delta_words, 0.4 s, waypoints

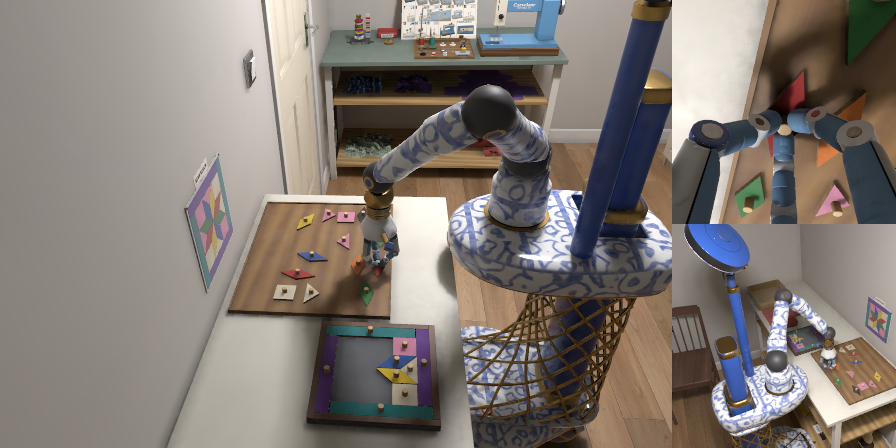R 68 887 1055, -1 100 0, -95 -1 31, 7, tips 0 -11 146, 11 6 146, -10 5 146. Base. Camera 1717, -3 59 81, 100 5 0

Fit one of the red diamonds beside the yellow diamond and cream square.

R up 13 near 1 close 7t500507496i489494494m510495494 B500500500
